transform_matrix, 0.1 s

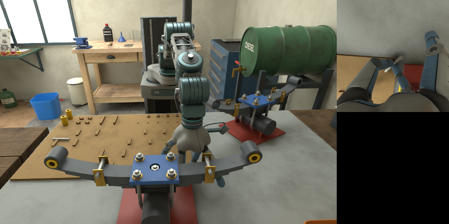R 721 104 27, 0 0 -100, 76 -65 0, 2, tips 0 -10 158, 107 0 150, 0 11 158, -107 0 151. Base. Camera 1216 36 487, -89 1 -46, 2 100 -2
matrix: 0.650 0.760 -0.002 0.721 0.760 -0.650 -0.004 0.104 -0.004 0.001 -1.000 0.027; gripper: 0.002; thumb: 0.000 -0.010 0.158; index: 0.107 0.000 0.150; middle: 0.000 0.011 0.158; ring: -0.107 0.000 0.151
base: 0.000 0.000 0.000

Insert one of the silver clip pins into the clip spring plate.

matrix: 0.695 0.719 -0.002 0.726 0.719 -0.695 -0.004 0.109 -0.004 0.001 -1.000 0.026; gripper: 0.000; thumb: 0.000 -0.005 0.155; middle: 0.000 0.003 0.154
